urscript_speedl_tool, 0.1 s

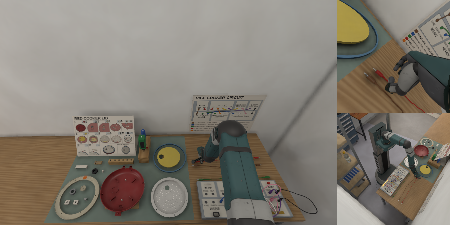R 219 948 594, 9 100 0, -4 0 100, 12, tips 17 28 106, 17 66 108, 7 43 74. Base. Camera 998, 0 66 75, 100 0 0

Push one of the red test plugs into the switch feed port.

speedl(in_tool([0.051, 0.010, 0.076, 0.25, -0.08, -0.24]), a=5)
rq_move(221)
set_thumb([0.000, 0.000, 0.000])
set_index([0.000, 0.000, 0.000])
set_middle([0.000, 0.000, 0.000])
set_base([0.000, 0.000, 0.00])
